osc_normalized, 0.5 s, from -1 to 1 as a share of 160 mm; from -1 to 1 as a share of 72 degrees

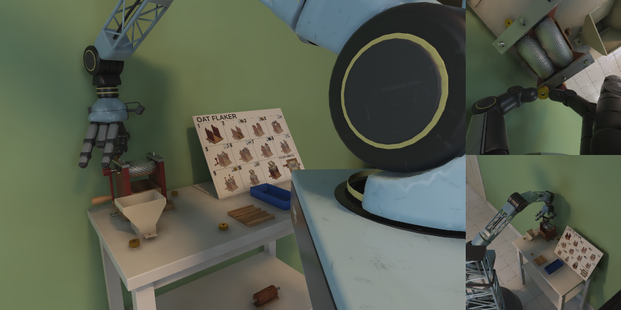R 653 -561 966, 0 0 -100, 1 100 0, 17, tips 0 -22 157, 30 117 164, 0 19 159, -30 120 161. Base. Camera 216 295 1155, 9 -97 -22, -100 -9 -4

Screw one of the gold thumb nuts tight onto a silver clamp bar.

[0.001, 0.006, -0.001, 0.000, 0.001, -0.303, 0.97, 0.000, 0.013, -0.006, 0.000, -0.084, 0.055, 0.000, -0.023, -0.013, 0.000, -0.075, 0.050, 0.000, 0.000, 0.000]
